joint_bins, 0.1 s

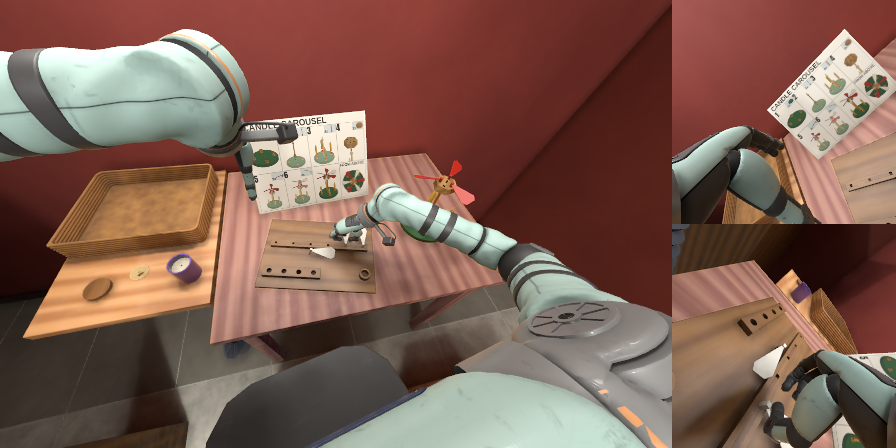R joints 27 52 -31 107 87 -69 -14, 451 -202 48, 9 -4 -100, 38 92 -1, 8, tips 14 25 91, 15 54 92, 5 37 62. L joints 106 41 -72 110 106 -112 128, 467 -2 335, 0 0 -100, -100 0 0, 81, tips 13 10 103, 18 -89 104, 3 -90 105. Torso joints 247. Camera 130 -30 605, 55 -24 -80, -35 -94 4

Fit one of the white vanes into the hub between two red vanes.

126 127 128 126 127 130 125 25 128 128 128 128 128 128 128 128 128 128 128 128 128 128 128 128 255 128 128 128 128 128 128 128 128 128 128
